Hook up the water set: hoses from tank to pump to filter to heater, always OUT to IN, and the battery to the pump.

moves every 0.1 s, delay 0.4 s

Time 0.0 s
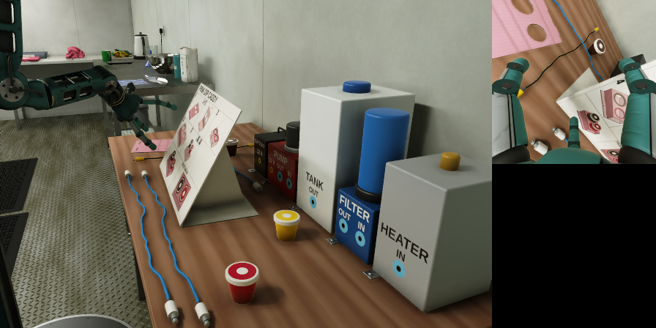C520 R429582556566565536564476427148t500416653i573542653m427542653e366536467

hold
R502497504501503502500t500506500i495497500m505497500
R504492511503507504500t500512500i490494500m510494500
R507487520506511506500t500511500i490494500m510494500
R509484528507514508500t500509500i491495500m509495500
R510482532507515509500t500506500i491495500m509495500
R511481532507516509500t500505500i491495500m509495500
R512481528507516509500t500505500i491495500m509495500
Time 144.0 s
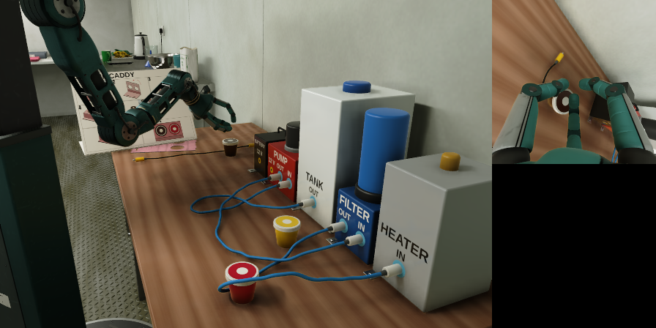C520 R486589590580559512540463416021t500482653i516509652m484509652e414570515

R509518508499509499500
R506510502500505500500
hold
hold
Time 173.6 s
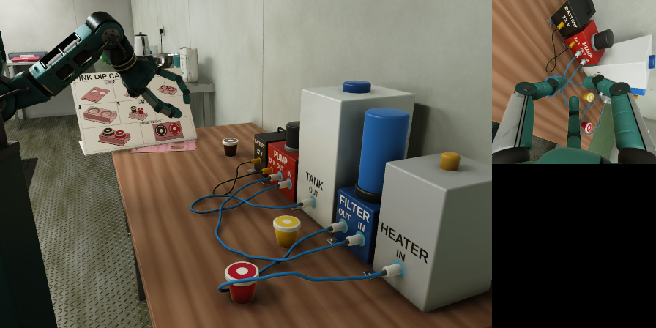C520 R457552499574566514554455428034t500475653i522512652m479512653e371538454

B567504583
B568505584
B567505581
B563505576
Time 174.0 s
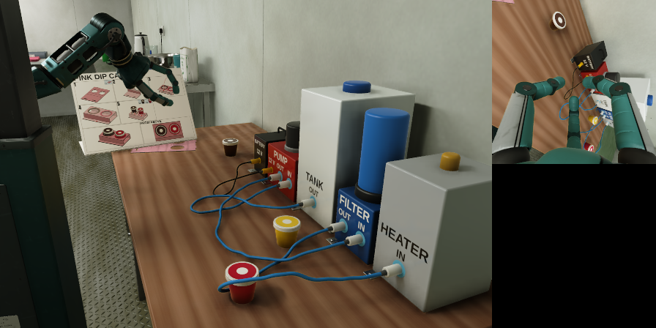C520 R441553538570566527566455440034t500475653i522512652m479512653e365538478

B557505569
B551505561
B543504549
B534503536
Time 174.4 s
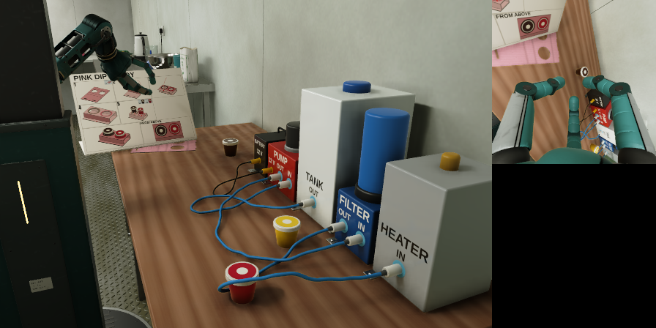C520 R413553580562566542578455456034t500475653i522512652m479512653e353538504

B523503524
B512502512
R503499497
hold
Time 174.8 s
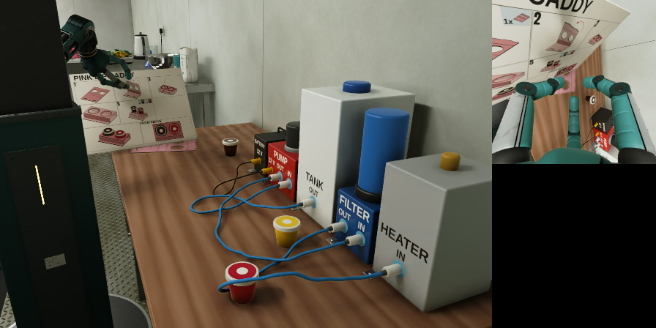C520 R389553603555566551583455468034t500475653i522512652m479512653e342538519

hold
hold
hold
hold
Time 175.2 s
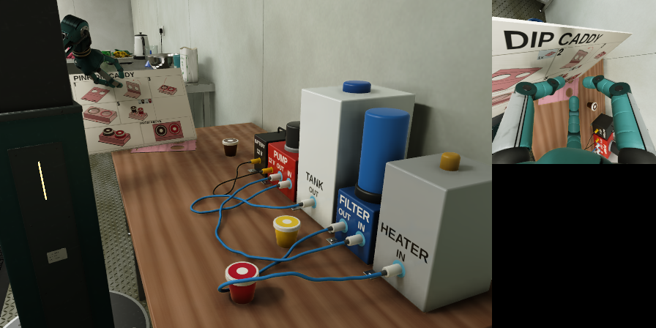C520 R386552606554566552584455470034t500475653i522512652m479512653e340538521

hold
hold
R500499500500501500500 B500500500
R496494504500505500500
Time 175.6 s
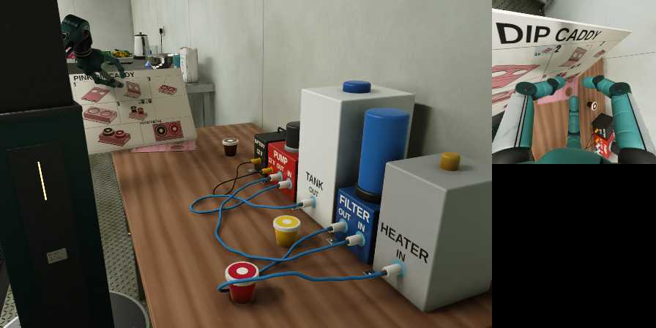C520 R386552606554566552584455470034t500475653i522512652m479512653e340538521

R492488509499510500500
R487480513499513500500
R485474515499515500500
R484472517499517500500
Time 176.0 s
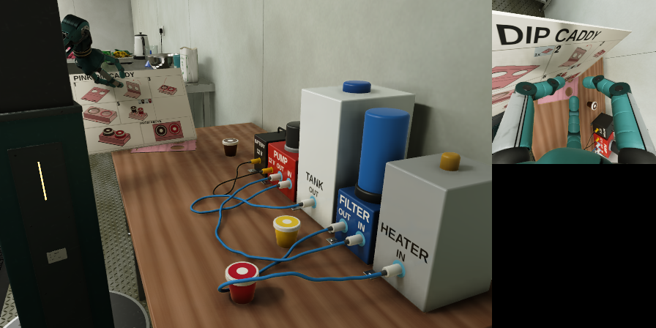C520 R385551606556566551583455468034t500475653i522512652m479512653e340538522

R483474520499517500500
R482480523499517500500
R482487526498517500500
R485495527498517500500
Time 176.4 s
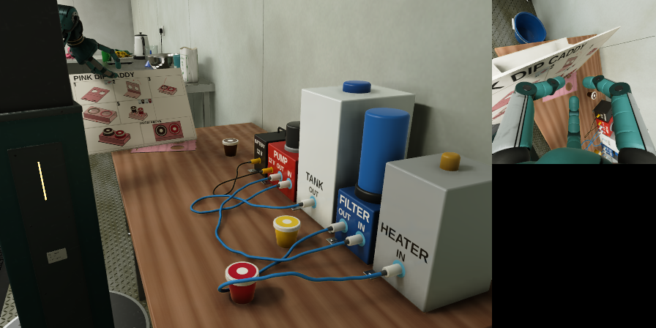C520 R380541612565567536574454451034t500475653i522512652m478512653e343537534

R488500526499516500500
R493505523499515499500
R497508518499514499500
R501508511499512500500
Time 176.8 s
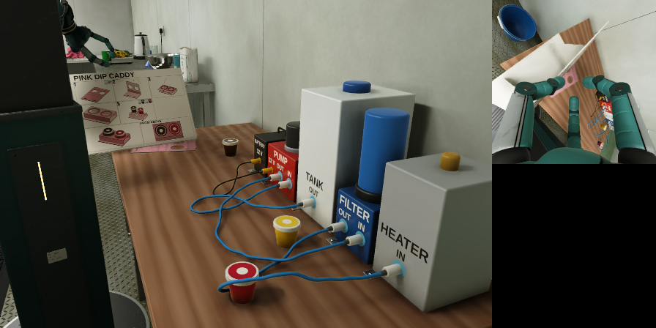C520 R373535622572567516559452435034t500475653i522512652m478512653e341533553

R503507506500509500500
hold
R501501500500501500500
hold
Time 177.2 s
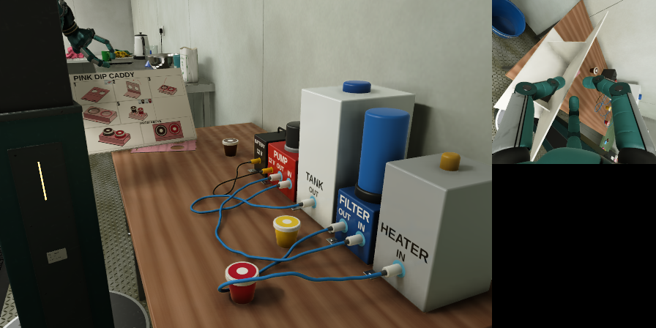C520 R371538630575567499543450425034t500475653i522512652m478512653e339528563

hold
R513508497
R527517494t500502500i499499500m501499500
R533524494t500504498i495497498m505497498
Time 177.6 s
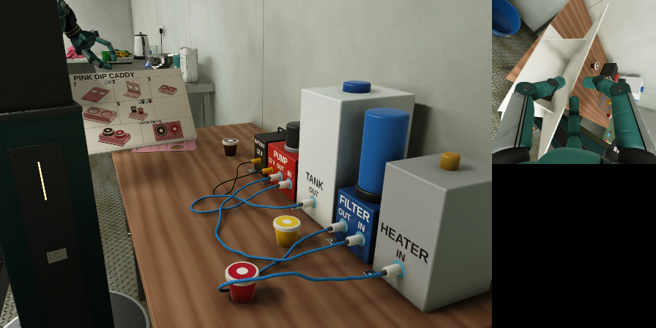C520 R372539630575566496540450423034t500475653i522512652m478512653e339528564

R532526497t500502500i499499500m502499500
R526523498t500505500i497498500m504498500
R519517499t500503501i498499501
R512511499t500504500i497498500m504498500
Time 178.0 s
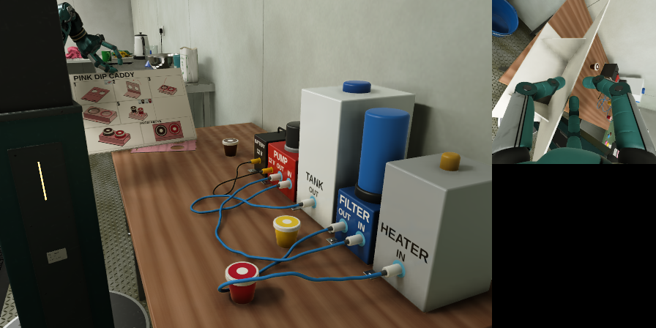C520 R381545629575566496540450423031t500476652i520512652m480512652e342530560

R506506500t500505500i496498500m504498500
R502502500t500505500i496498500m504498500
Rt500505500m504498500
R500500500t500505500i496498500m504498500
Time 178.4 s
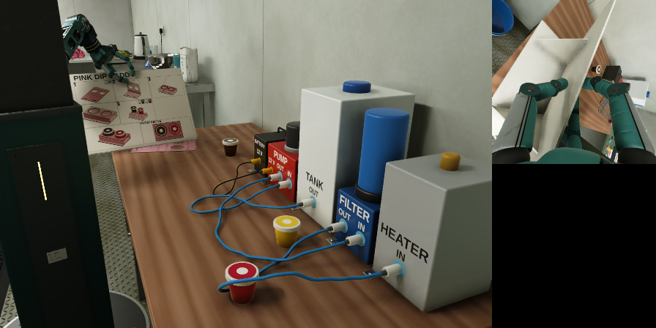C520 R390553628575566496540450423023t500480652i517510652m483510652e345531556

Rt500505500i496498500m504497500
Rt500505500i496498500m505497500
Rt500505500i496498500m505497500
Rt500500499i496497500m506497500
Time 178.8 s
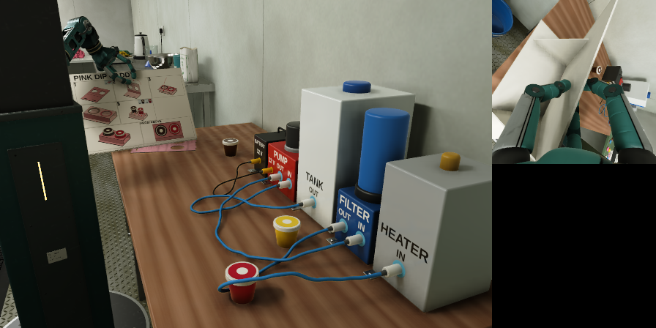C520 R390554628575566496540450423013t500487652i514508652m487507653e346531556

Rt500499499i500500499m506496499
R501499498t500509496i492495495m510494494
R503498496502500501500t500520490i481489486m521488484
R505495492504500502500t500528483i472484477m529483473
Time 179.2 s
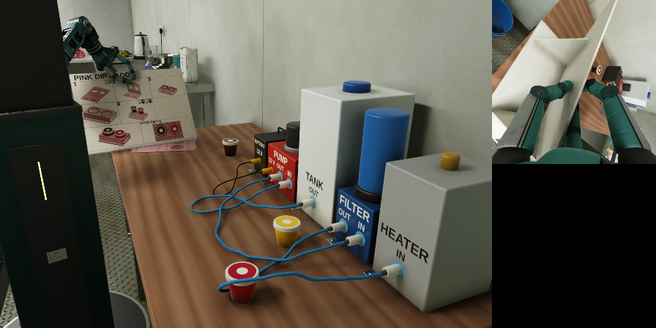C520 R390554628575566496540450423006t500489653i511506653m490506654e346531556

R506492488506500503500t500528482i472484477m530483472
R507490484507500504500i474485478m529483474
R509488482508500504500t500528482
R509487483507500503500m528484475
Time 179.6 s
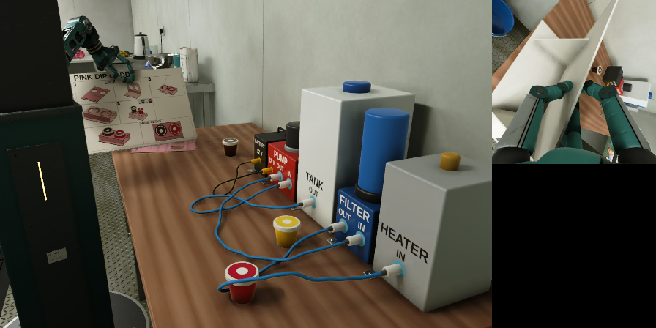C520 R391553626574568498541453422000t500490653i506504650m494503652e346532554

R507487485506500503500
R505490491
R503492496501500501500
R501490499501501500500
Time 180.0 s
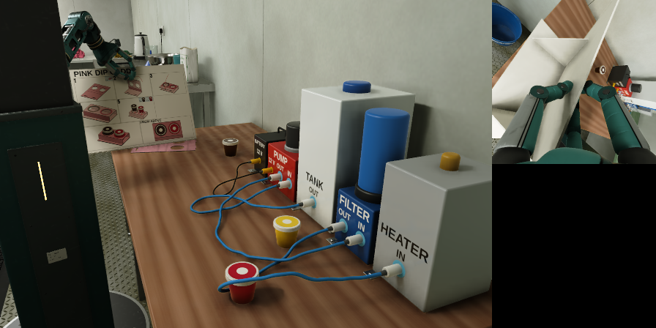C520 R395548620570572506544465417000t500490653i506503650m495503652e347534547

R500487499
R499488500
R499491500
hold
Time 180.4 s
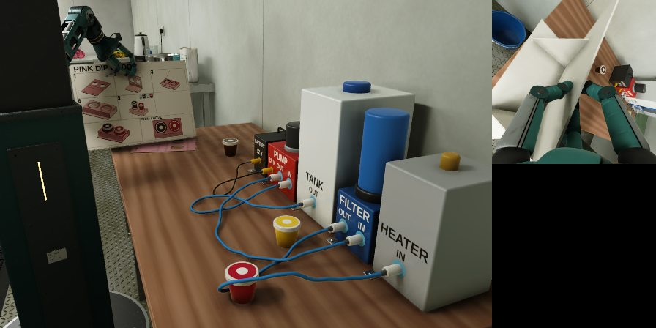C520 R396544617568573509544469416000t500490653i506503650m495503652e348535546

hold
Rt500528481i475485479m527483476
hold
R500498499
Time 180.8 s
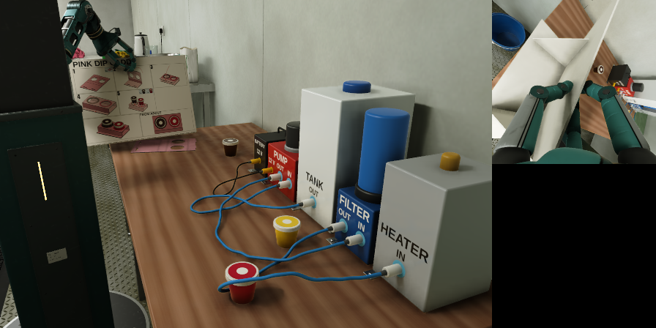C520 R396541617568573508544469416000t500490653i506503650m495503652e349534548

R503495496499502500500
R506491491499505500500
R510491484500509500500m527483476
R512493477500513500500t500529480m527483476
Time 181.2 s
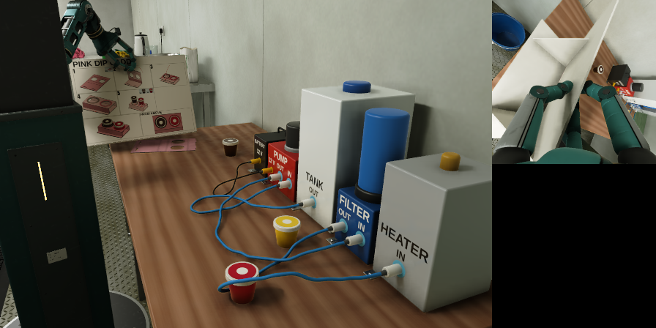C520 R396541617568573508544469416000t500490653i506503650m495503652e349534548

R513495473500515500500m527483476
R512497472500516500500m526483476
R510498473500516500500m526483476
R509499475500515499500m526483476
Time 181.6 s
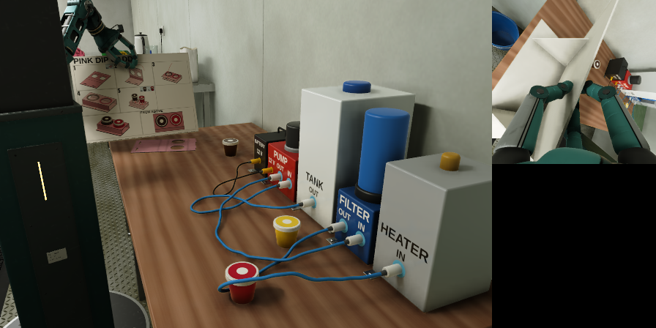C520 R400538610569573499533468411000t500490653i506503650m495503652e350534548

R510500475499515499500m526483476
R510500474499516500500m526483476
R510500474500516500500m526483477
R510501474500515500500i475485480m526483477
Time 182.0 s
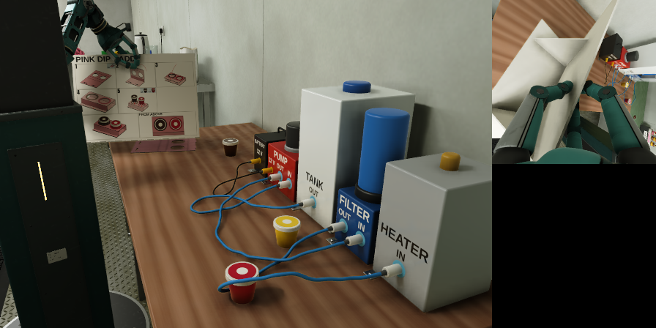C520 R405537598567573484511469406000t500490653i506503650m495503652e350534546

R510501474500515500500m526483477
R511500473500515500500m526483477
R511500473499515500500t499529480m526483477
R512500474499515500500t499529480m526483477
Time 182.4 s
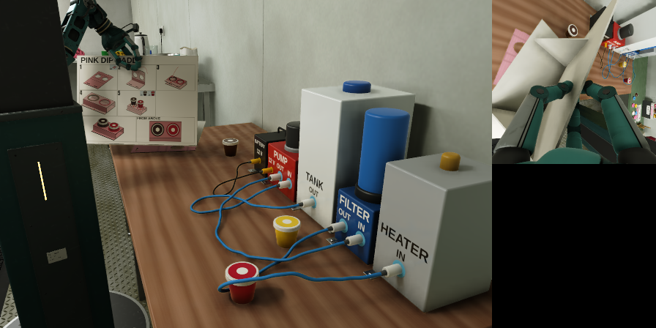C520 R409538587561573469490468406000t500490653i506503650m495503652e351535544

R513500474500516499500m526483477
R514499473500515499500t499530479m525483477
R514499473500515500500t499530479m525482477
R514500474500515500500t499530479m525482477
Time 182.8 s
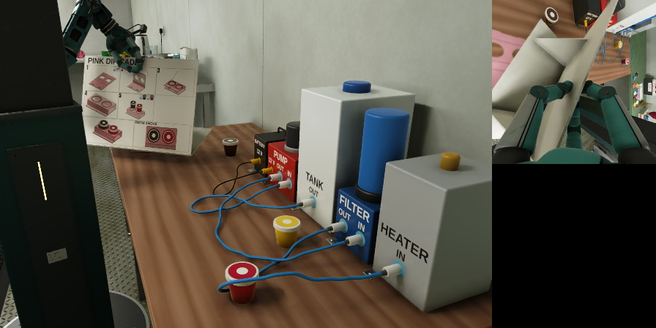C520 R414538575552573456469468411000t500490653i506503650m494503652e353535543

R513500474499515500500t499530479m525482477
R513500474499515500500t499530479m525482477
R513500475500516500500t499530479m525482477
R513500476500515500500t499530479m525482478
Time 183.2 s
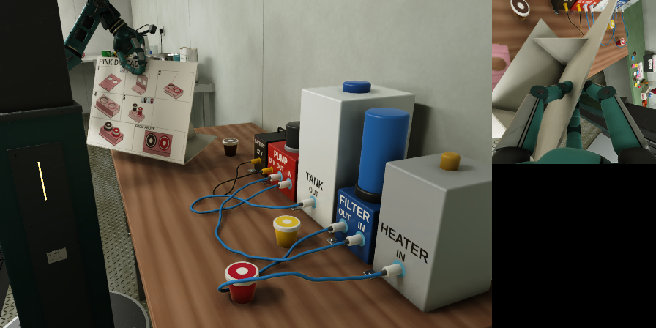C520 R420538563541573445449469420000t500490653i506503650m494503652e356535542

R511500477499515499500t499530479m525482478
R510501478499515499500t499530479m525482478
R509502478500515500500t499530479m525482478
R508503479500515500500t499530479m525482478
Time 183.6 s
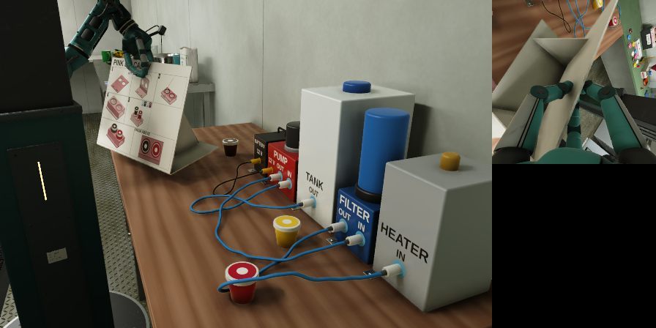C520 R425539551527573437432468434000t500490653i506503650m494503652e361534542

R506505481500514500500t499530479m525482478
R504505484500512500500t499530479m525482478
R503507487500509500500t499530479m524482478
R502508491500507499500t499530479m524482478
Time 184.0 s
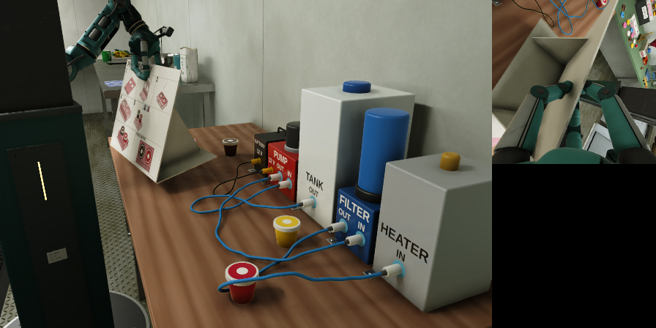C520 R429540542512573432419468452000t500490653i506503650m494503652e365533541

R500510495t499530478m524482478
R499510498500501500500t499530478m524482478
R500510500t499530478m524482478
R501508501499500501500t499530479m524482479
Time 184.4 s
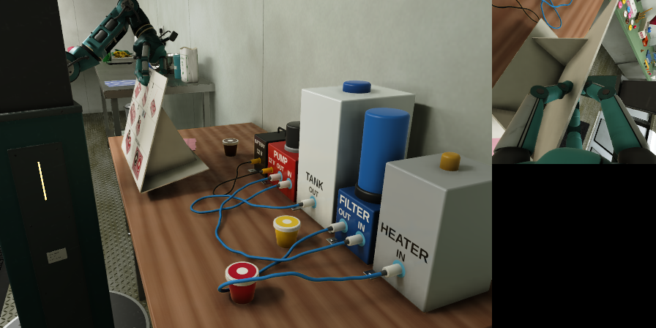C520 R430543536502573431412468464000t500490653i506503650m494503652e367532540

R505507502499500502500t499530479m524482479
R509505504499500503500t499530478i476486480m524482478
R512505505498500505500t499530478m524482478
R514505506498500506500t499530478m524482478
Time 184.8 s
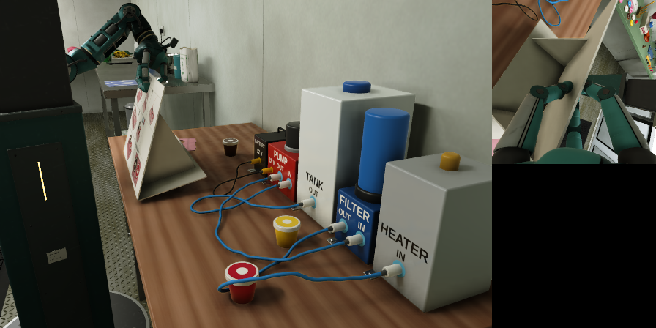C520 R430547535500572431412468466000t500490652i506503650m494503652e366533539

R513505506498500506500t499530478m524482478
R512505505498500505500t499530478m524482478
R510504504499499504500t499531478m524482478
R507503502499499503500t499531478m524482479
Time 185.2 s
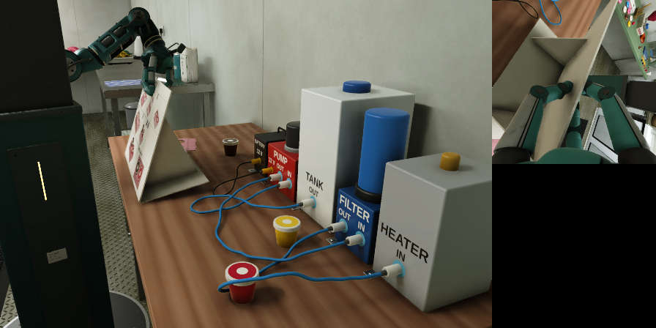C520 R435550537495570429414461467000t500490652i506503650m494503652e371531541

R503501501t499531478m524482479
Rt499531478m524482479
Rt499531478m524482479
Rt499531478m524482479
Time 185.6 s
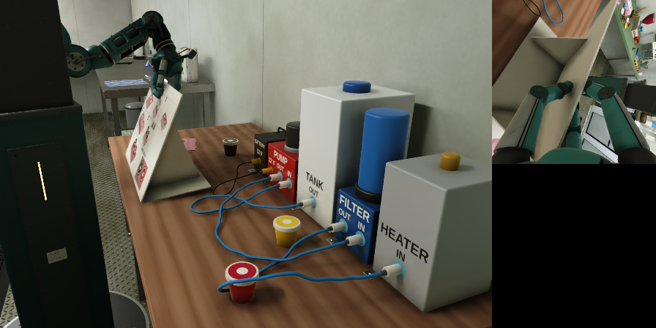C520 R439552539491568427417455467000t500490652i506503650m494503652e376528544

R501500500t499531478m524482479
R504501500500501502500t499531478m524482479
R508503500499501503500t499531478i476486481m524482479
R510503499499501503500t499531478m524481479
R510503497499500503500t499531478m523481479
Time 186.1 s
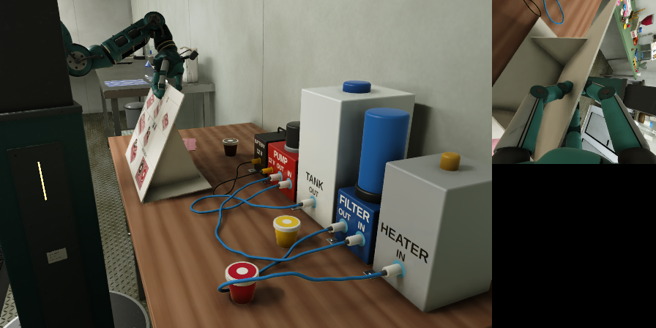C520 R439552539491568427417454467000t500490652i506503650m494503652e376528544

R509502495499500503500t499531478m523481479
R509501492t499531478m523481479
R510500490500501500500t499531478m523481479
R511500488500501500500t499531477m523481479
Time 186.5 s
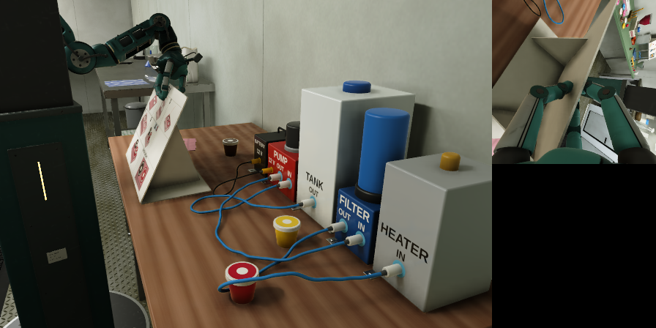C520 R443554538488567427419451469000t500490652i506503650m494503652e380525545

R513500487t499531477m523481479
R515500486t499531477m523481479
R514500486500501500500t499531477m523481479
R512500488t499531477m523481479
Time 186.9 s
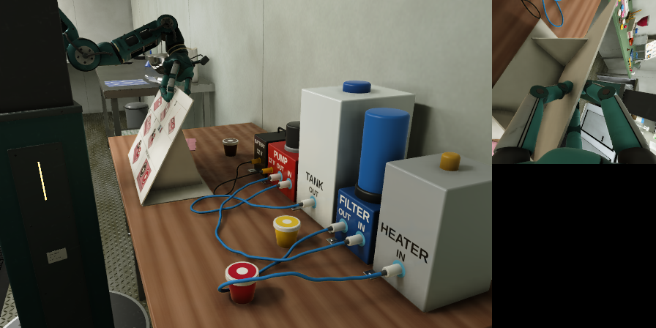C520 R447554535486566426419449470000t500490652i506503650m494503652e384524544

R507499493t499531477m523481479
Rt499531477m523481479
Rt499531477m523481479
Rt499531477m523481479
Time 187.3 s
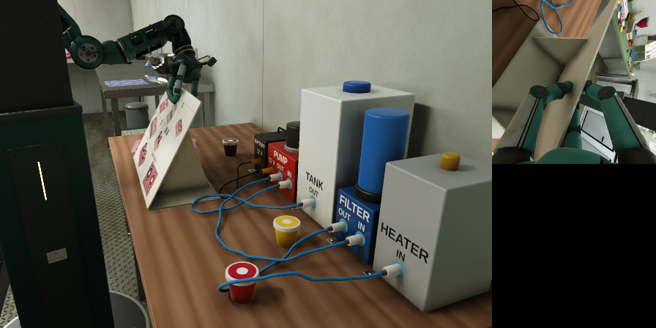C520 R453555529484566426419449471000t500490652i506503650m494503652e388521542

R500499500t499531477m523481479
R501499498t499531477m523481479
R504498494t499531477i477487482m523481479
R508498490t499532477m523481480
R512499488t498532477m523481480
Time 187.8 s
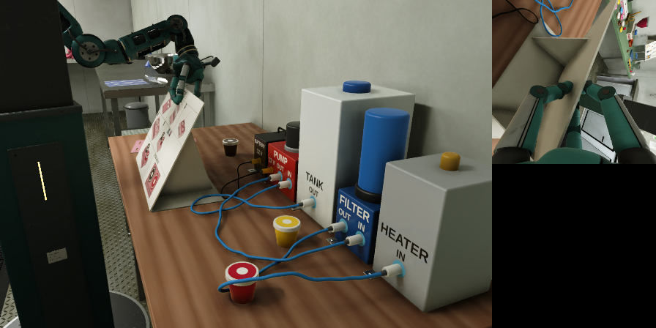C520 R454554528485566426419449471000t500490652i506503650m494503652e388521542

R514500486t498532477m523481480
R516499485500501499500t498532477m523481479
R516499484t498532477m523481479
R516499485t498532476m523481479
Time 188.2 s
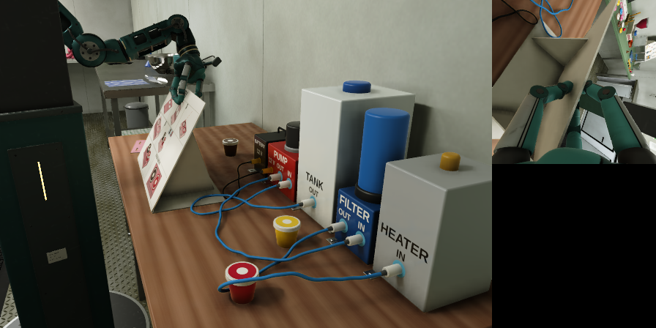C520 R456554525485566426419449471000t500490652i506503650m494503652e391520540

R516499485t498532476m523481479
R515499486t498532476m523481479
R514499486500500500500t498532476m523481479
R512499488t498532476m523481479
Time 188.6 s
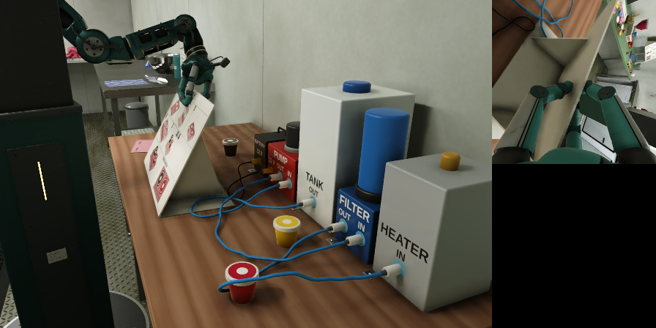C520 R463554518484566427418449472000t500490652i506503650m494503652e396517538

R510499491500500500500t498532476m523481479
R508500495500500501500t498532476m523481479
R504500498t498532476m523481479
Rt498532476m523481479
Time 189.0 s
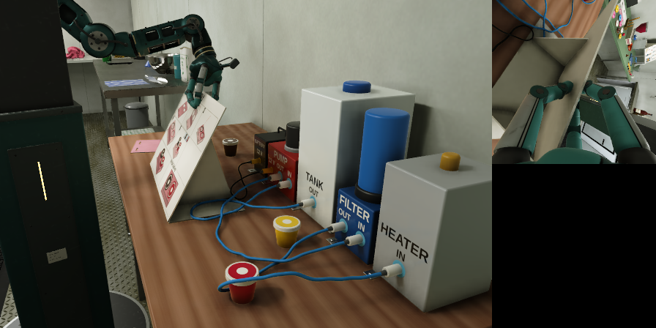C520 R470554512484566427418449472000t500490652i506503650m494503652e401513535

Rt498532476m523481479
Rt498532476m523481479
Rt498533475i476487481m524480478
R501500500t498533474i476486480m524480477
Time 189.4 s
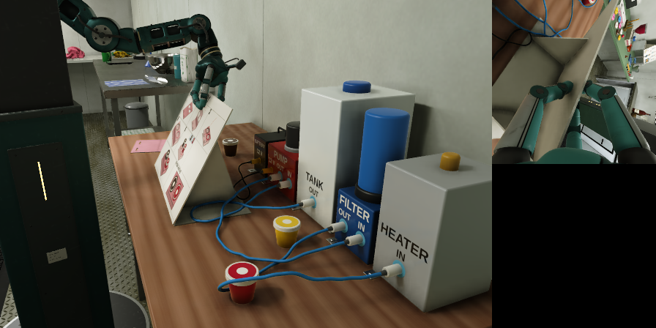C520 R472554510483566427419448473000t500490652i506503650m494503652e403510535

R502501500500500501500t499527482i481489486m520485484
Rt500510495i493496496m507494495
Rt500499500i501500500m499500500
Rt500499500
R500501500t500499500i501501500m499501500
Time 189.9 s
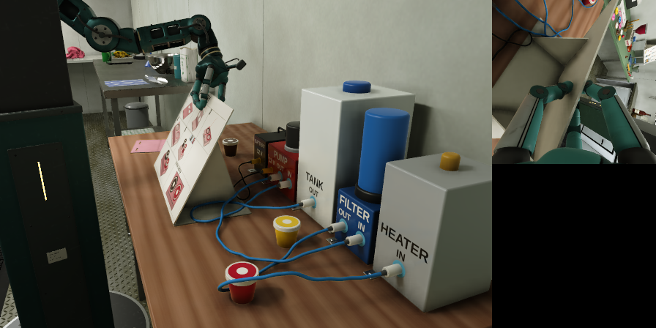C520 R473555510483566426419448473000t500490652i506503650m494503652e404510535

Rt500499499i502501499m498501499
Rt500495499i506503500m493504499
Rt500488499i513508501m486508499
Rt500487500i518510502m485509501
Rt500492500i511506502m490506501
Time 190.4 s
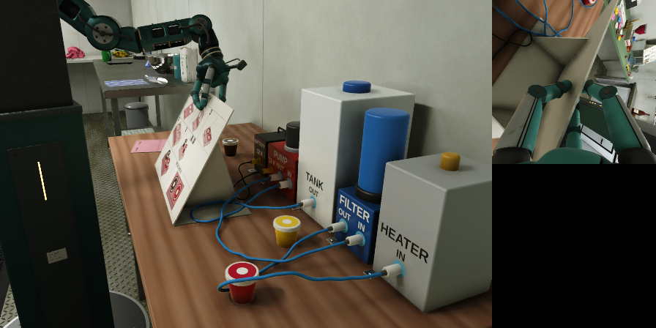C520 R473555510483566427419448473004t500487653i508505650m492504652e404509535

Ri504502501m496502501
hold
hold
hold
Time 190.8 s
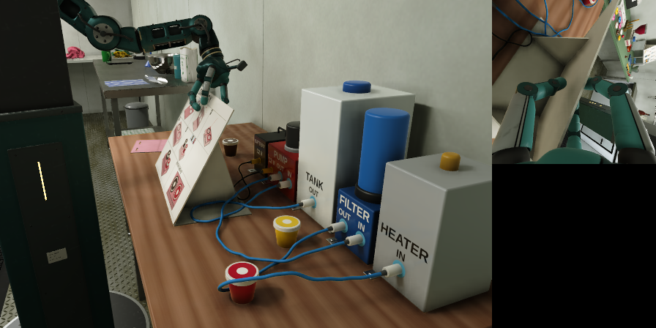C520 R473555510483566427419448473035t500474652i523513652m479512652e404509535

hold
R500498502
R501496504
R502491510
R503487515
R505483519
R505481521
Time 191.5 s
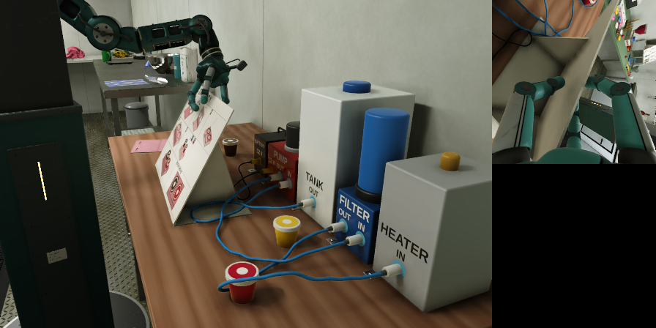C520 R473554510483566427419448472035t500474652i522513652m478513652e404509536

R505481522
R504480520t500497500i503502500m497502500
R500473515499500501500t500492500i507504500m493504500
R494467510498500503500
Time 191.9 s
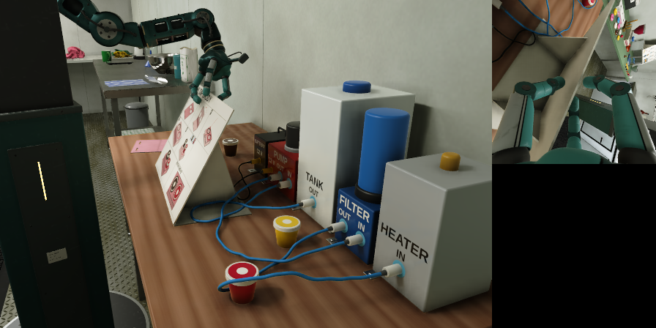C520 R475548517483566427419448473035t500474652i522513652m478513652e407505540

R486469509498500504500
R480477509498500505500t500499500
R479483505498501504500
R482487500499501504500
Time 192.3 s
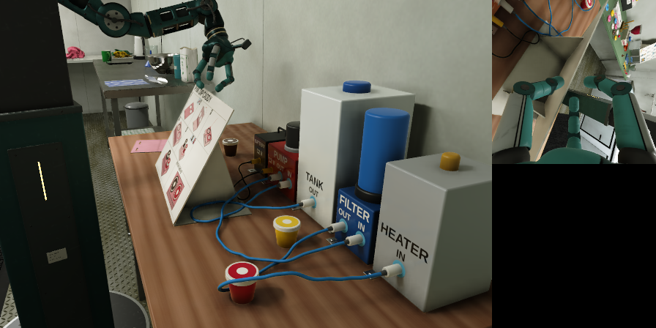C520 R476538525482565426420447473044t500469652i526515652m474515652e409500544

R489493498
hold
hold
hold
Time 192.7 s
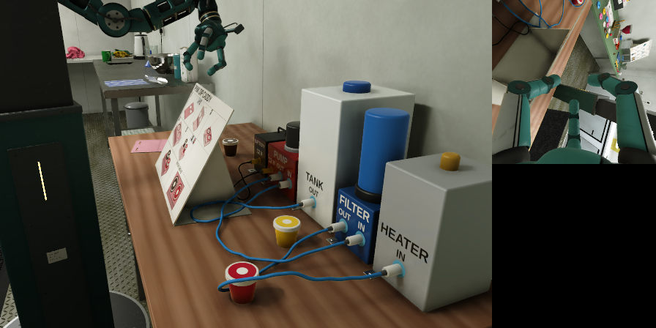C520 R468528528478562424423442475050t500467652i529517652m471517652e407502546

R500500501499500500500
hold
hold
hold
